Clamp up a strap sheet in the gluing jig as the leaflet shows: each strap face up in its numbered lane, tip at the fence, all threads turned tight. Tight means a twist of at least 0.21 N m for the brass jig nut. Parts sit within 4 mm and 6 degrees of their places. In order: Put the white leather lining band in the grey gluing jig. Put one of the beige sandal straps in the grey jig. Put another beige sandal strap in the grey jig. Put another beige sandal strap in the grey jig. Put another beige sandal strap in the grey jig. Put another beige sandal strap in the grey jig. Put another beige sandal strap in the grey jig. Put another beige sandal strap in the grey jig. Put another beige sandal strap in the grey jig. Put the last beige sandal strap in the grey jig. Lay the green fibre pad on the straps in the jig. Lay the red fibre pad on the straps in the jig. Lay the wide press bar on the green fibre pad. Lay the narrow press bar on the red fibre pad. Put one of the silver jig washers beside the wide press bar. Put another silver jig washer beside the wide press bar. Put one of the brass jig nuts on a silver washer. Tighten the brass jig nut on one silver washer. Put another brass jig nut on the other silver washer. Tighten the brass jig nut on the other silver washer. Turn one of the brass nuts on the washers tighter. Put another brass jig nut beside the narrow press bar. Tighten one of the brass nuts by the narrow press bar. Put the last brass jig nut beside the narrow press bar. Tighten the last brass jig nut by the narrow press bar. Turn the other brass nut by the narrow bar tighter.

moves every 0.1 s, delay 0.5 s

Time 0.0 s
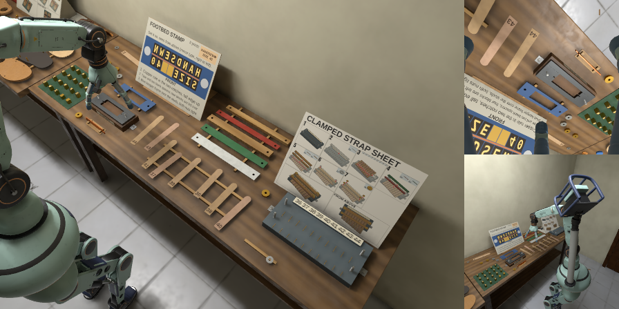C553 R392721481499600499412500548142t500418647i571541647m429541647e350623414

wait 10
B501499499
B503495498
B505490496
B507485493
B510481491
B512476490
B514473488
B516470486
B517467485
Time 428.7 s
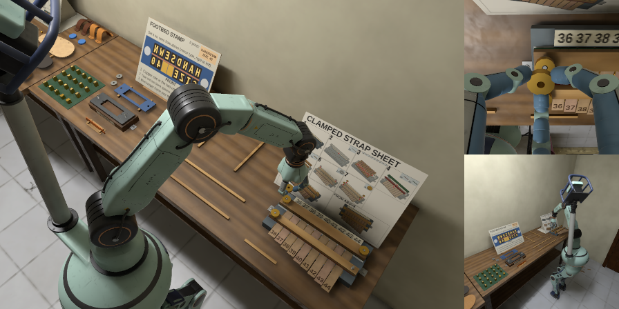C553 R545755408500600500535500406024t500480646i516510645m483510645e477643386

R500495500
R500491500i486492493m515493492
R502490497
R505492492500498500500
R513496482500490500500
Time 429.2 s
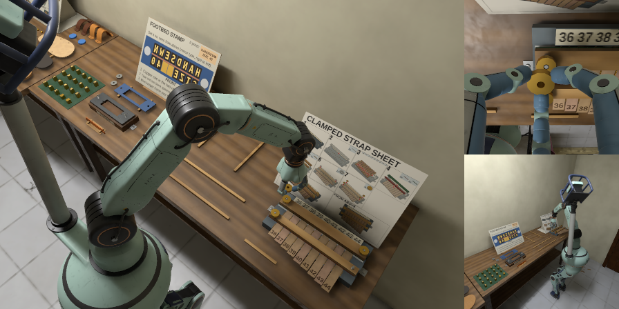C553 R545755408500600500535500406024t500480646i516510645m483510645e477643386

R521501473500479500500
R521504472499465500500
R518504475499454500500
R516503478499450500500
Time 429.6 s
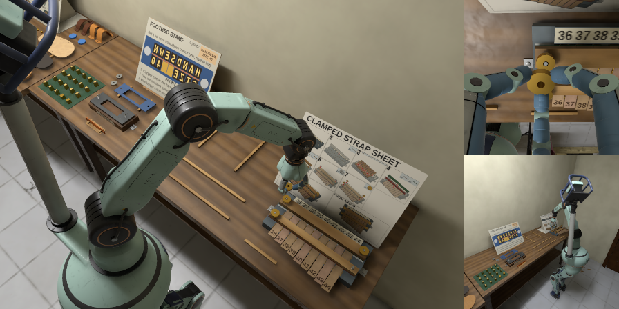C553 R545752408500600500535500406024t500480646i517510645m483510645e476641385

R515503479499450500500
R515503480500449500500
R515503480500450500500
R515503479499449499500
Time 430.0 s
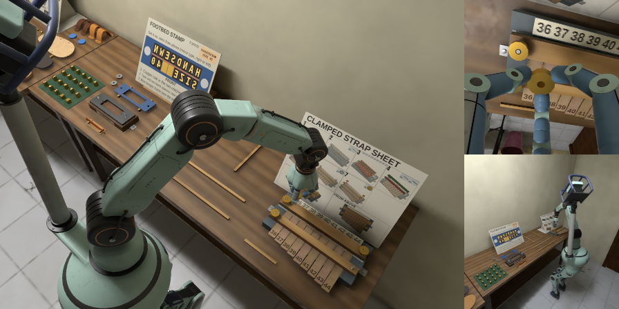C553 R554752397500600500569500428024t500480646i517510645m483510645e481644380

R515503479499449499500
R516503479499449500500
R516503480499450500500
R515503479499450500500
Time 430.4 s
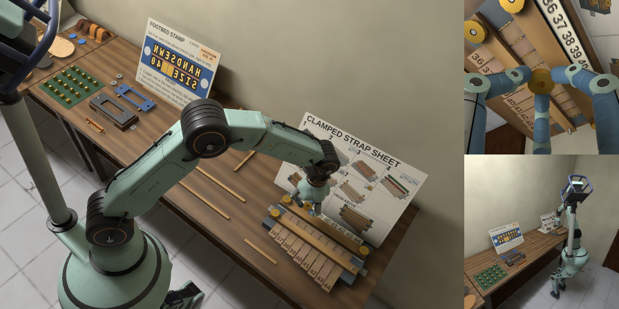C553 R560753388500600500600500496024t500480646i517510645m483510645e486648376

R515503479499449500500
R515503480499449500500
R515503480499450500500
R515502479499450500500
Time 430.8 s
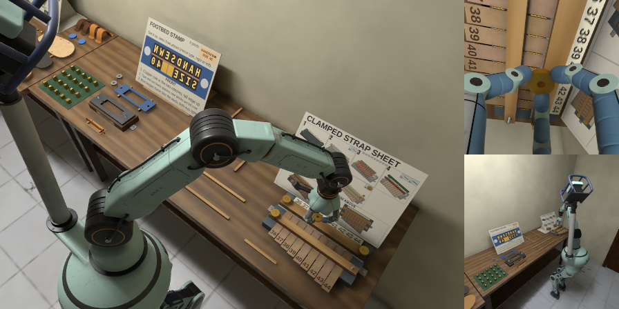C553 R567755379500600500575500566024t500480646i517510645m483510645e490652372

R515503480500450500500
R515503479500449500500
R516503479499450499500
R518503475499454499500
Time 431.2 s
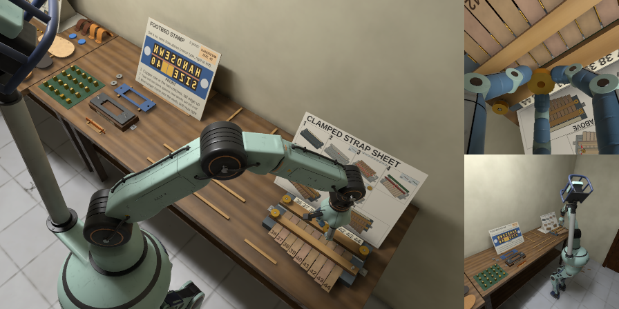C553 R574756370500600500507500600024t500480646i517510645m483510645e495658368

R520504473499460500500
R518504475500475500500t500510495i485492492m514492493
R513503482500491500500
R507501490
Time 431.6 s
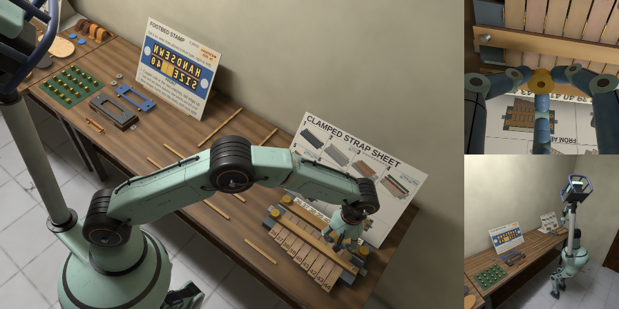C553 R581757360500600500436500577024t500480646i517510645m483510645e500664363

hold
R500500500500500499500
hold
hold
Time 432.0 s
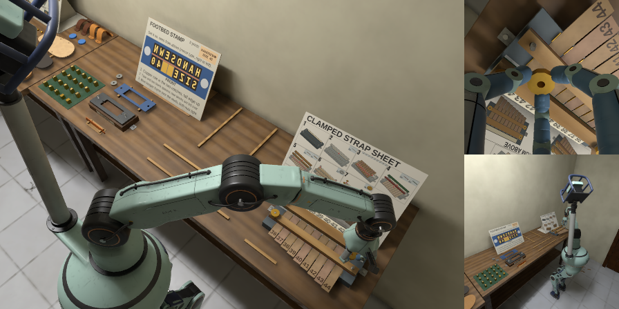C553 R588759350500600500408500538024t500480646i517510645m483510645e505674357

hold
hold
hold
hold
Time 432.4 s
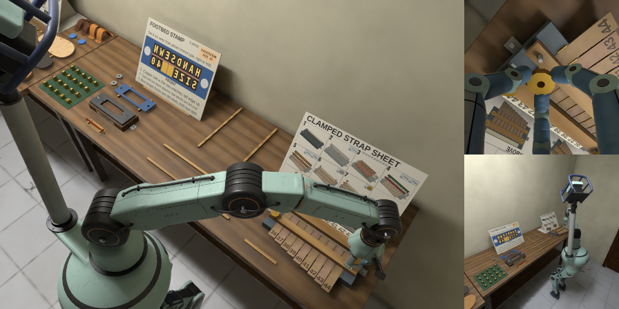C553 R590759348500600500407500538024t500480646i517510645m483510645e505675356

R499500500
hold
hold
hold
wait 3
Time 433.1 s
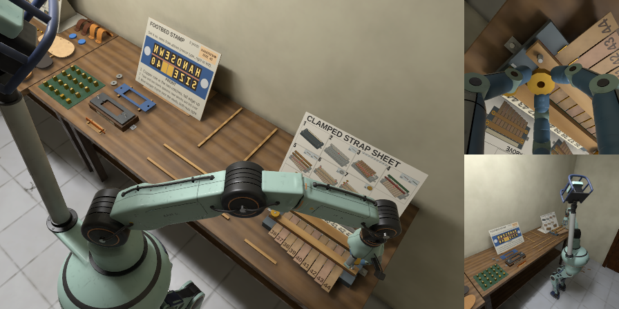C553 R589759348500600500408500538024t500480646i517510645m483510645e505674356

R502505497
R503510495
R502511495
R501509497
R500507499
R500507500
R500507500
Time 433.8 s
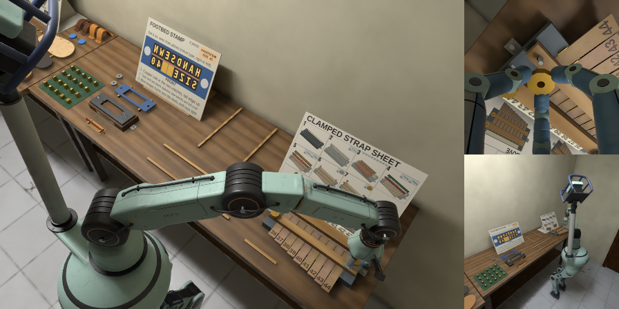C553 R590761347500600500407500538024t500480646i517510645m483510645e506676356

R500507500
hold
hold
hold
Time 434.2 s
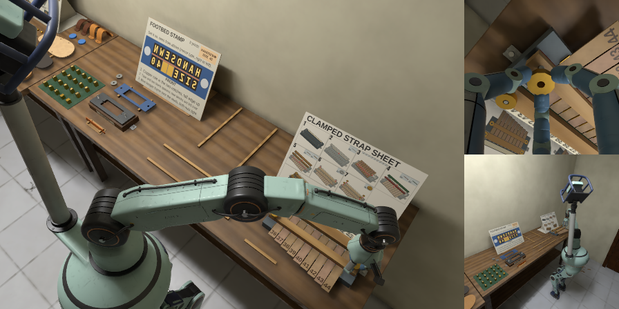C553 R590765346500600500408500538024t500480646i517510645m483510645e507678355

R500503500
R500506500
R500505500
hold
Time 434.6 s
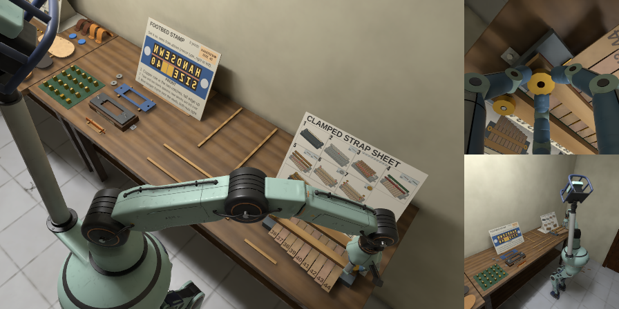C553 R590767346500600500408500538024t500480646i517510645m483510645e507679355

hold
R500500500500524500500
R500500500501549500500
R500501500501558500500
R500501500501559500500
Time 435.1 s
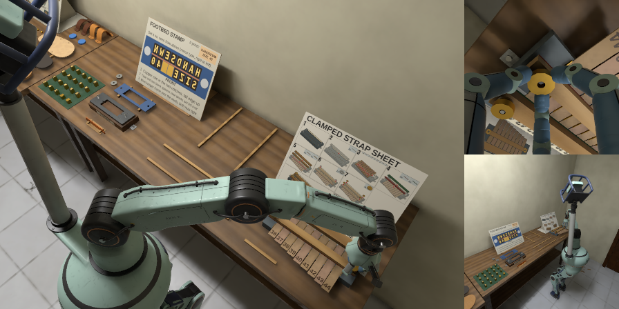C553 R590768346500600500408500538023t500480645i517510645m483510645e507680355

R500500500501559500500
R500500500501558500500t500510496i484493492m514491493
R500500500500558500500
R500500500500558500500
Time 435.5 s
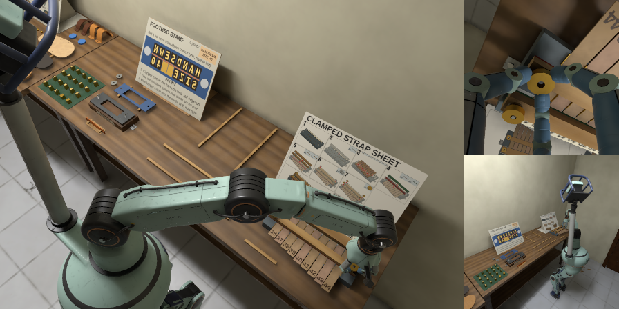C553 R590768346500600500435500576024t500480645i517509645m483510645e507680355

R500500500501558500500
R500500500501558500500
R500500500501558500500
R500500500501558500500
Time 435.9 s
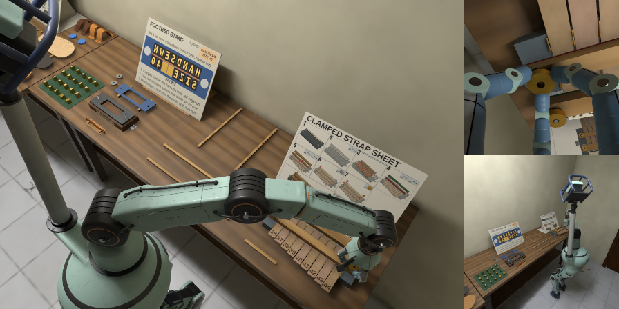C553 R590768346500600500518500598024t500480645i517510645m483510645e507680355

R500500500501559500500
R499500500500559500500
R499500500500559500500
R500500500501558499500
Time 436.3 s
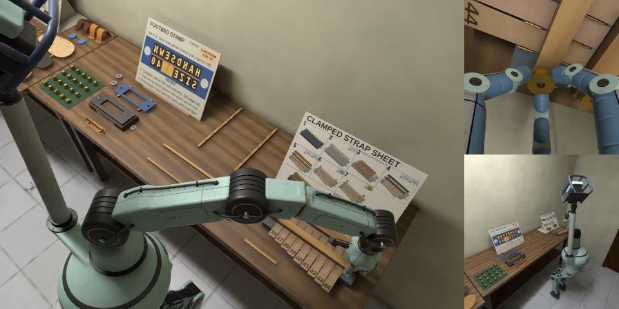C553 R590768346500600500587500549024t500480645i516510645m483510645e507680355

R499500500501558499500
R499500500500558500500
R500500500500559500500
R500500501501559500500
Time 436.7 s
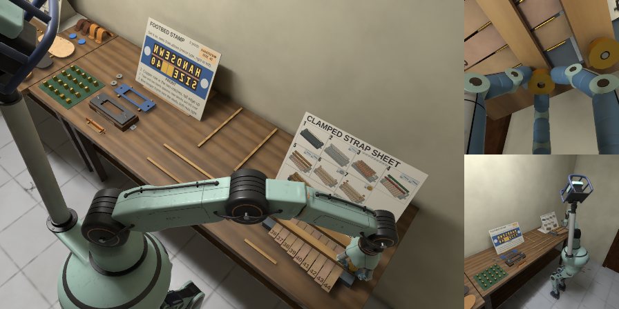C553 R590769346500600500593500463024t500480645i516510645m483510646e507680355

R499500501501558500500
R499500500501559500500
R500500501500558500500
R500500501500558500500
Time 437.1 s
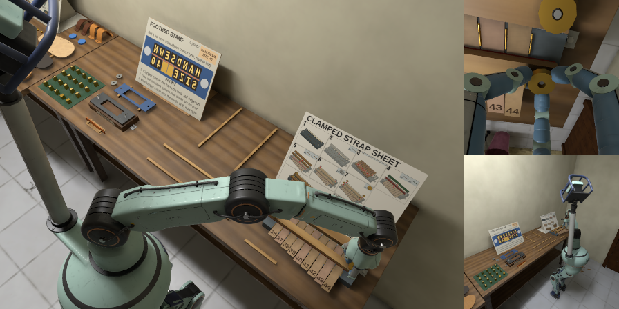C553 R590769346500600500530500405024t500480645i517510646m483510645e507680355

R500500501500558499500
R500500501500554499500
R500500501500534500500
hold
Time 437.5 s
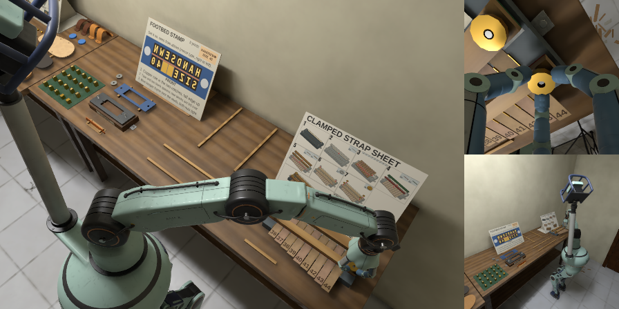C553 R590769346500600500445500416024t500480646i517510646m483510645e507680355

R500500501500502500500
hold
hold
R500500500500499500500t500507497i487494494m511493494
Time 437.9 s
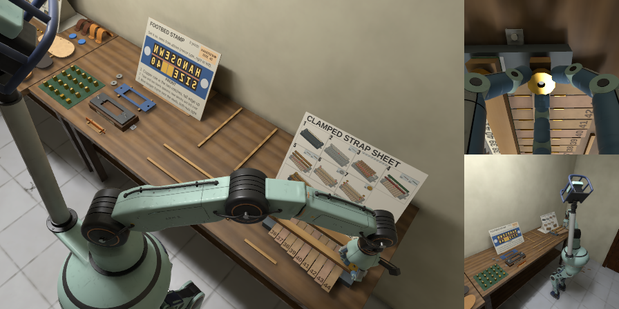C553 R590769346500600500402500482024t500480646i517510646m483510645e507680355

R500500500500498500500t500502499i496498498m504498498
R500500501500497500500t500499500i501501500m499501500
R500500501500492500500t500497500i503502500m497502500
R500500500500473500500
R500500500500453500500
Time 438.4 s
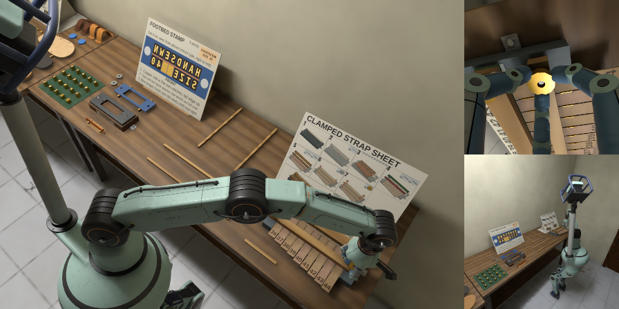C553 R590769346500600500401500487024t500480646i517510646m483510645e507680355

R500500500500444500500
R500500500499443500500
R500500500499442500500
R500500500499441501500
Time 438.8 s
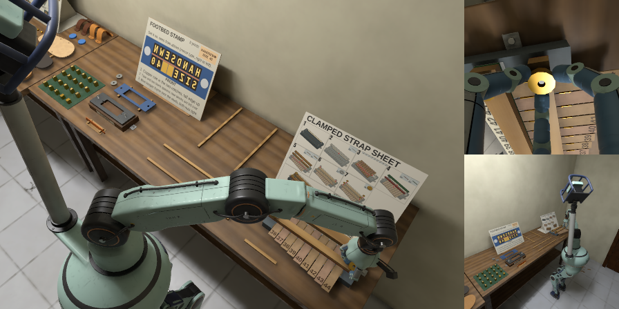C553 R590769346500600500403500475029t500477646i519512646m481511645e507680355

R500500500500442501500i501500500m499500500
R500500500500443500500
R500500499500442500500
R500500500499442500500t500499501i501501501m499501501
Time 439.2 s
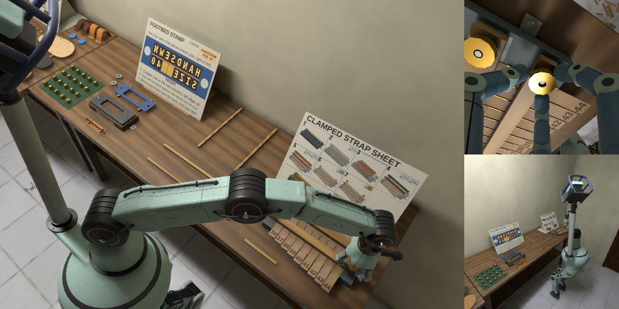C553 R590769346500600500454500411031t500476646i520512646m480512646e507680355

R500500500499442500500t500498501m499501501
R500500500500442500500i501501501
R500500500500442501500i501500500m499500500
R500500500499442501500m499500500
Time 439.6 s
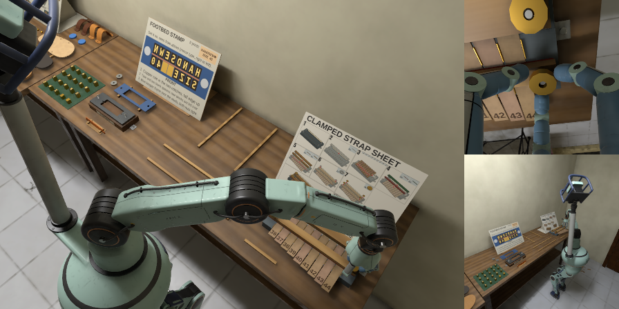C553 R590769346500600500539500408032t500476646i521512646m479512646e507680355

R500500500499442500500
R500500500500443500500
R500500500500442500500
R500500500499442500500
